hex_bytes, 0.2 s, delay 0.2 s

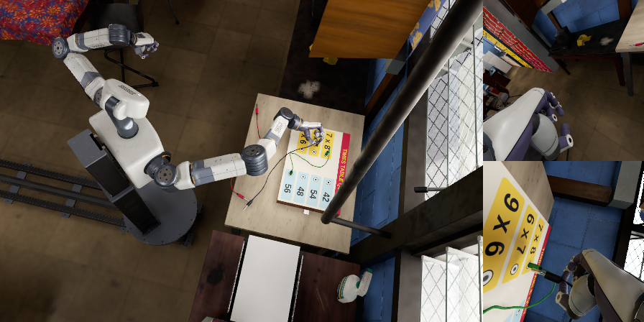R 411 1535 760, 51 47 -72, 83 -5 55, 0, tips 18 37 106, 19 54 108, 6 45 63, -10 43 56, -22 42 51. L -386 1390 1136, 0 100 0, -71 0 -70, 7, tips 17 -31 106, 18 -63 108, 6 -43 74, -10 -41 66, -22 -39 60. Base. Camera 1682, 3 92 40, 100 -3 0

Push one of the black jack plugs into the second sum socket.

8438018237E77E77CBFFD800800800800800800800800800800800800800800800800800800800800800ED2800800800800800800800800800800800800800800800800800800
